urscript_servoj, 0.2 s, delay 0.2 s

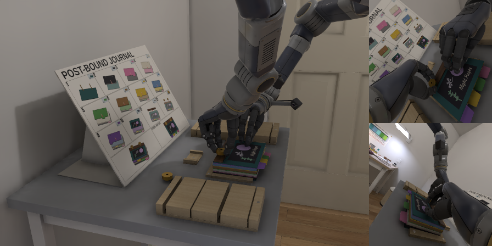R joints 50 70 -137 83 26 46 28, 398 -37 55, 12 71 -70, 13 69 72, 10, tips 15 35 124, 24 61 125, 6 61 126, -10 40 66, -21 39 60. L joints 22 96 -132 104 31 -33 89, 448 36 57, 0 0 -100, -82 58 0, 17, tips 15 -30 124, 24 -61 126, 6 -63 125, -10 -41 57, -22 -41 52. Torso joints 600. Base. Camera 280 813 414, 30 -89 -34, -95 -31 -3
servoj([0.8792, 1.2209, -2.3907, 1.4470, 0.4567, 0.8110, 0.4914]) # right
rq_move(227) # right
set_thumb([0.015, 0.035, 0.124]) # right
set_index([0.024, 0.061, 0.125]) # right
set_middle([0.006, 0.061, 0.126]) # right
set_ring([-0.010, 0.040, 0.066]) # right
set_little([-0.021, 0.039, 0.060]) # right
servoj([0.3888, 1.6778, -2.3065, 1.8208, 0.5419, -0.5681, 1.5605]) # left
rq_move(209) # left
set_thumb([0.015, -0.030, 0.124]) # left
set_index([0.024, -0.061, 0.126]) # left
set_middle([0.006, -0.063, 0.125]) # left
set_ring([-0.010, -0.041, 0.057]) # left
set_little([-0.022, -0.041, 0.052]) # left
set_torso([0.600])
set_base([0.000, 0.000, 0.0000])

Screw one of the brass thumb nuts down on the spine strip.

servoj([0.8746, 1.2089, -2.3981, 1.4288, 0.4512, 0.8043, 0.4869]) # right
rq_move(138) # right
set_thumb([0.015, 0.002, 0.126]) # right
set_ring([-0.010, 0.041, 0.065]) # right
set_little([-0.020, 0.039, 0.060]) # right
servoj([0.3847, 1.7438, -2.3870, 1.7601, 0.5468, -0.2761, 1.3983]) # left
rq_move(248) # left
set_thumb([0.016, -0.046, 0.119]) # left
set_index([0.022, -0.052, 0.123]) # left
set_middle([0.006, -0.056, 0.122]) # left
set_ring([-0.010, -0.044, 0.056]) # left
set_little([-0.021, -0.042, 0.051]) # left
set_base([0.000, 0.000, 0.0001])
